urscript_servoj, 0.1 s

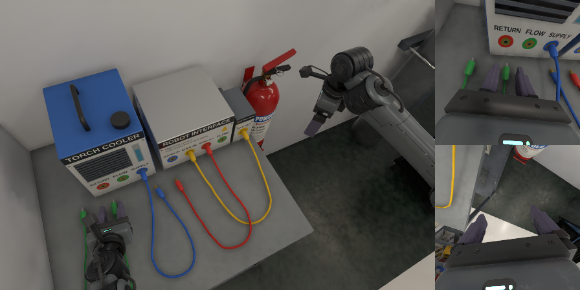R joints 39 -7 -13 70 15 -109 144, 616 -120 150, 1 3 -100, 59 -81 -2, 94. L joints 43 58 -79 62 4 4 -101, 650 499 37, 83 -13 -54, -15 -99 0, 36. Torso joints 549. Base. Camera 341 380 774, 44 -27 -86, -45 -89 6
servoj([0.6749, -0.1178, -0.2307, 1.2279, 0.2573, -1.9060, 2.5181]) # right
rq_move(0) # right
servoj([0.7543, 1.0118, -1.3771, 1.0863, 0.0661, 0.0672, -1.7558]) # left
rq_move(157) # left
set_torso([0.549])
set_base([0.000, 0.000, 0.0000])

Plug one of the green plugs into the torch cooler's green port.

servoj([0.6751, -0.1187, -0.2300, 1.2272, 0.2574, -1.9058, 2.5178]) # right
servoj([0.7532, 0.9528, -1.3794, 1.0001, 0.0761, 0.0877, -1.7658]) # left
